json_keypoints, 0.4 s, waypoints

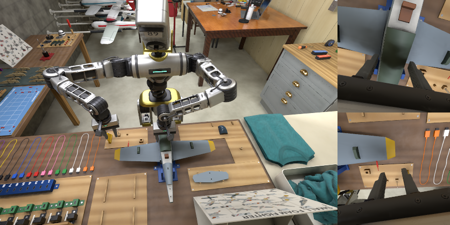R 360 -270 177, 0 0 -100, 18 -98 0, 36. L 370 -1 117, -1 0 -100, -1 -100 0, 68. Base. Camera 870 -34 851, -69 7 -72, 11 99 0
{"right": {"points": [359.8, -270.1, 297.1, 354.6, -242.9, 177.1, 364.4, -297.5, 177.1]}, "left": {"points": [371.0, -1.5, 237.3, 369.4, -45.1, 117.1, 369.9, 43.0, 117.4]}, "base": [0.0, 0.0, 0.000]}

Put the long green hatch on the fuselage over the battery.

{"right": {"points": [358.6, -270.5, 296.1, 353.8, -243.2, 176.1, 363.4, -297.9, 176.1]}, "left": {"points": [369.8, -0.4, 231.9, 368.9, -44.0, 111.8, 368.8, 44.2, 112.1]}, "base": [-0.3, 0.0, 0.000]}
